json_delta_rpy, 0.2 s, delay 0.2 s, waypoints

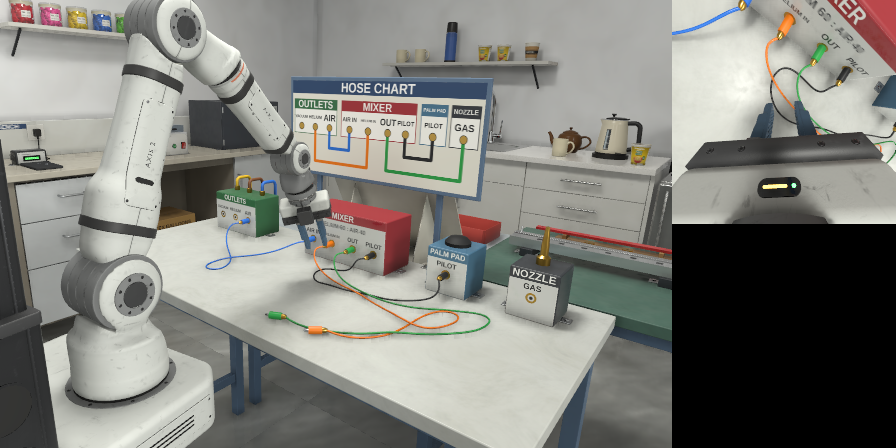R 563 -59 98, 38 -6 -92, 44 -87 24, 30. Base. Camera -392 -636 450, 85 46 -27, 49 -87 2

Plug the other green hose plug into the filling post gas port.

{"arm": {"position": {"x": -96.4, "y": -35.5, "z": -4.6}, "rotation": {"roll": -2.8, "pitch": 9.0, "yaw": 35.4}}, "base": {"forward": 0.0, "left": -0.1, "turn_left": 0.0}}
